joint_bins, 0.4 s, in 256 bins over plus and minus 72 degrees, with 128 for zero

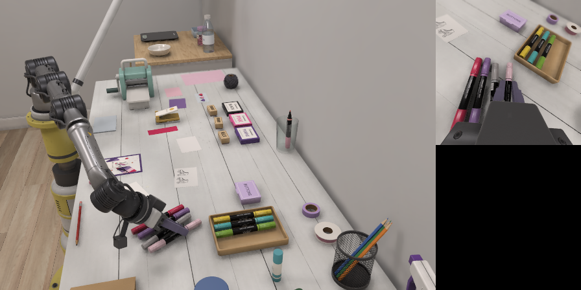R joints 26 87 -5 29 -138 -76 65, 647 -136 17, 25 61 -75, 96 -27 9, 14. Camera 1153 -694 702, -49 71 -51, 83 55 -3

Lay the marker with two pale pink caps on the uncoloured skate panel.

128 122 130 134 128 130 127 0
